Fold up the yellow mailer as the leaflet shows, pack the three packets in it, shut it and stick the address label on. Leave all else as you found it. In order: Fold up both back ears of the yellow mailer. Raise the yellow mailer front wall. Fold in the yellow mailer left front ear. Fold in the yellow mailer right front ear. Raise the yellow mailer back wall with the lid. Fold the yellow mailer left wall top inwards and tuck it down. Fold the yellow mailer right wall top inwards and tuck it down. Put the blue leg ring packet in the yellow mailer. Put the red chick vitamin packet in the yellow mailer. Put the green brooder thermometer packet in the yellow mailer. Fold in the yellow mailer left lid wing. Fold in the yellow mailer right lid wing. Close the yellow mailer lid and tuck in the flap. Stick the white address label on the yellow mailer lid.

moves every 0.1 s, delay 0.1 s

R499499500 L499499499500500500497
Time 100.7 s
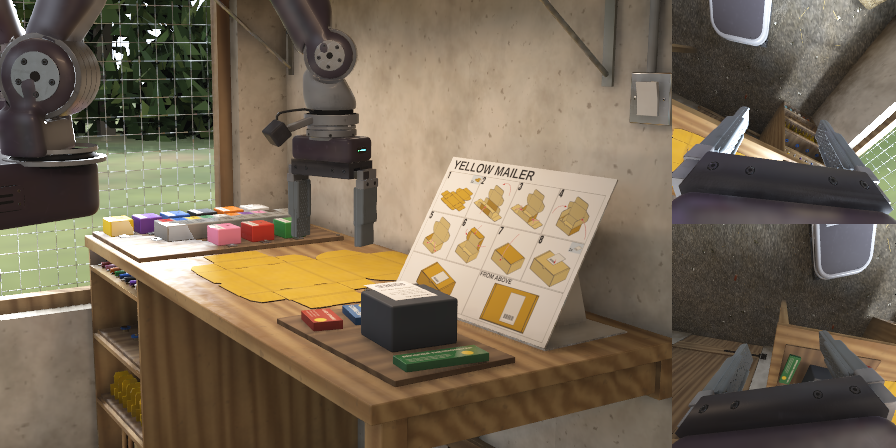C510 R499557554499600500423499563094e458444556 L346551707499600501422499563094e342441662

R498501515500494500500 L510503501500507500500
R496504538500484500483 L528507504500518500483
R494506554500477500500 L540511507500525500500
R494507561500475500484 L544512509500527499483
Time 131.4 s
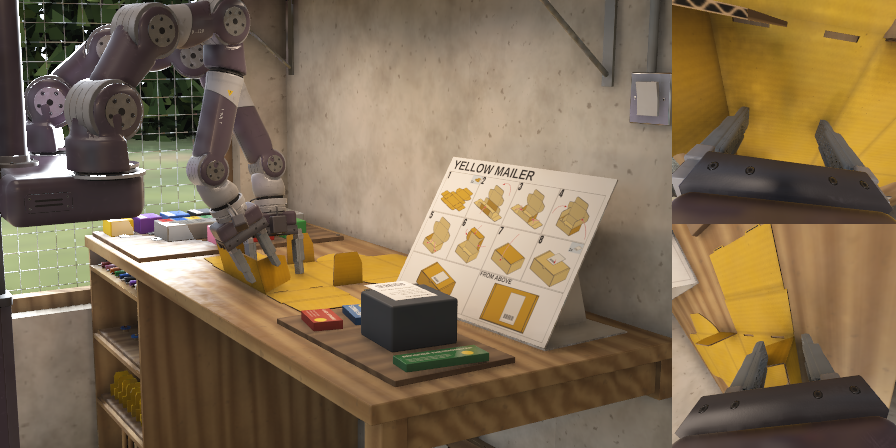C510 R465603707542589520421546460039e448483700 L470612744509598482591499542093e428498750

R489503517
R489504513500499500485
R490504508
R494503508501499500500
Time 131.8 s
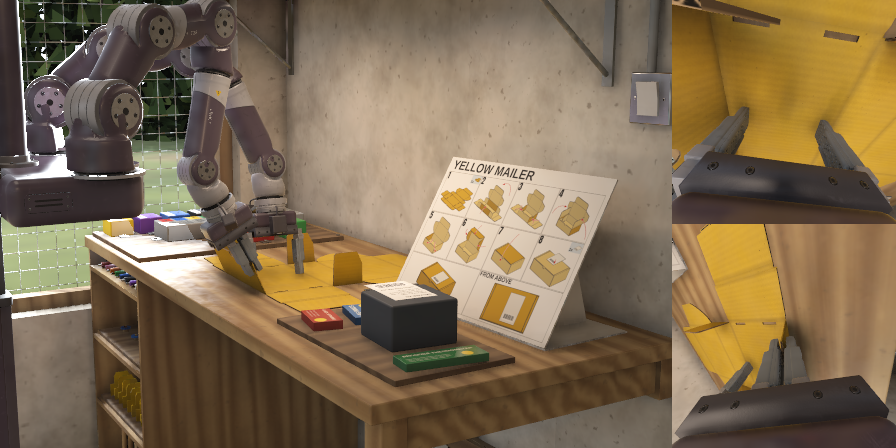C510 R460604712542589520421546460009e441484707 L469612745509598482591499541093e428498750

R495503507
R498502507500498500497
R500501507499498500504
hold
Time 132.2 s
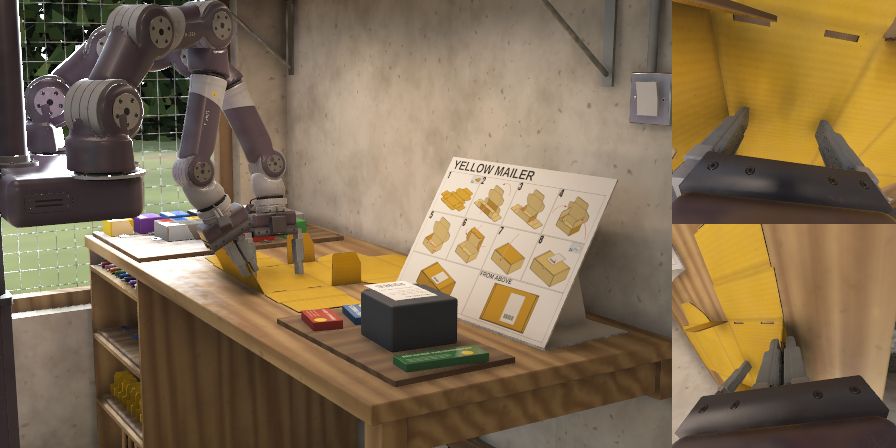C510 R458604712542588521420547462009e440485708 L469612745508598483592499540093e428498750

hold
hold
hold
R502500507500498500514
R505498506500498500533
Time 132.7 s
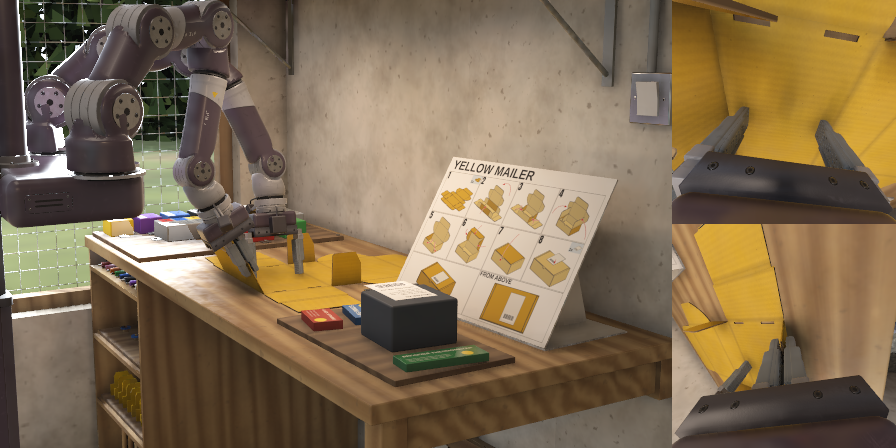C510 R458604712542588521420547462009e440484708 L469612745508598483592499540093e428498750

R508495497
R511493490499499501513
R512492484
R512492479
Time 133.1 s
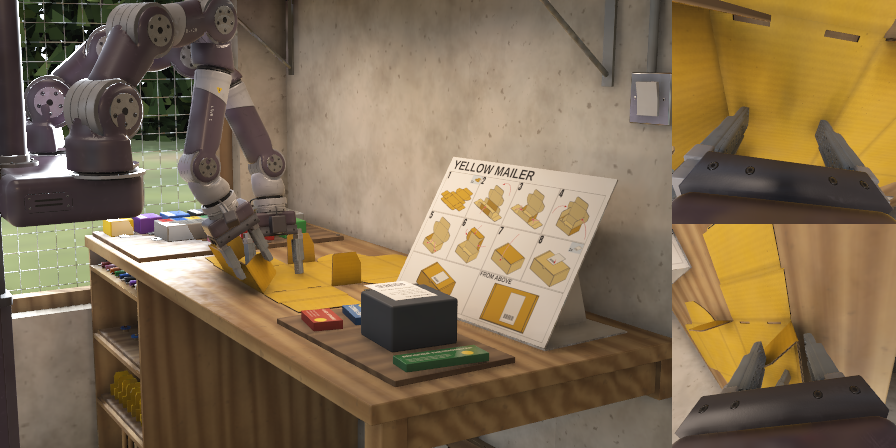C510 R461602711541589521421546460055e442482706 L469612745509598482592499540093e428498750

R510490476
R509487478499500501510
R513477492497500505500
R518468507495500511509
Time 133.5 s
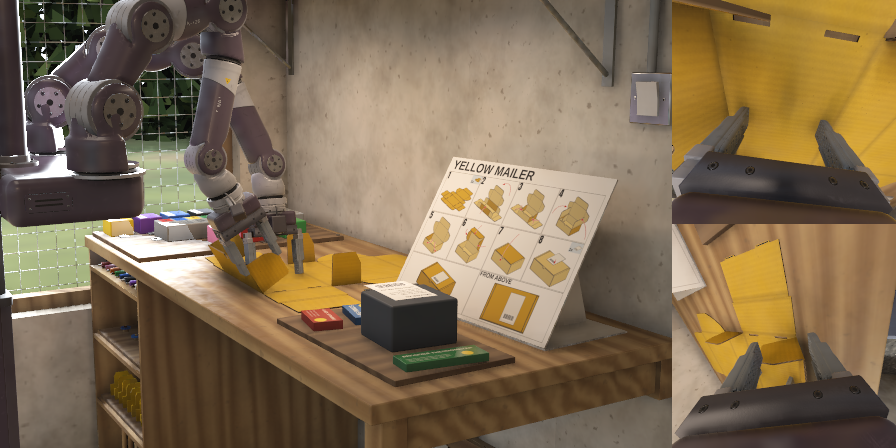C510 R465597702540590521420545459065e447477696 L469612745509598482592499540093e428498750

R524472519495499515500
R529483526496499515510
R535493528494500514500
R538498529492500513510
